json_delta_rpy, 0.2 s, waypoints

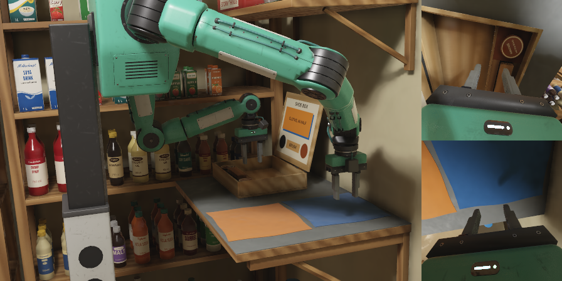R 620 -162 84, 0 0 -100, 100 -3 0, 50. L 485 255 110, 1 -1 -100, -100 1 -1, 46. Base. Camera -136 -1426 560, 26 94 -20, 96 -28 -5

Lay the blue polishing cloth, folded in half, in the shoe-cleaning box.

{"right": {"position": {"x": 18.4, "y": -1.5, "z": -19.0}, "rotation": {"roll": 0.1, "pitch": -0.4, "yaw": -0.3}}, "left": {"position": {"x": 39.0, "y": -50.3, "z": 0.5}, "rotation": {"roll": -0.1, "pitch": -0.2, "yaw": -0.7}, "grip": 0.45}, "base": {"forward": 0.1, "left": 0.0, "turn_left": 0.0}}
